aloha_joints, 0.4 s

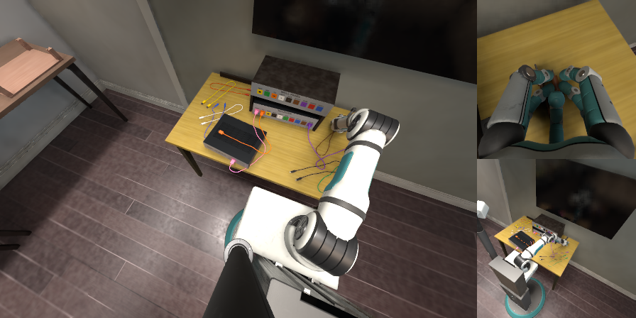R joints 9 74 66 59 -11 94, 856 -173 773, 66 -28 -70, -75 -33 -58, 20, tips 0 -22 146, 21 -7 147, 9 7 143, 12 -17 93, -11 -2 142. Torso joints 714. Base. Camera 0 209 1637, 39 16 -91, 37 -93 0
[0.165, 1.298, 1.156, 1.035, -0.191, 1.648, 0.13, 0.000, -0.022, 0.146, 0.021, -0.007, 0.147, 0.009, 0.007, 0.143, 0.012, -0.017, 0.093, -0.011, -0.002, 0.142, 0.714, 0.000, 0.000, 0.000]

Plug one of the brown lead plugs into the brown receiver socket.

[0.164, 1.289, 1.162, 1.052, -0.190, 1.630, 0.03, 0.000, -0.021, 0.147, 0.021, -0.007, 0.147, -0.003, -0.002, 0.134, 0.012, -0.017, 0.094, 0.002, 0.007, 0.132, 0.714, 0.000, 0.000, 0.000]
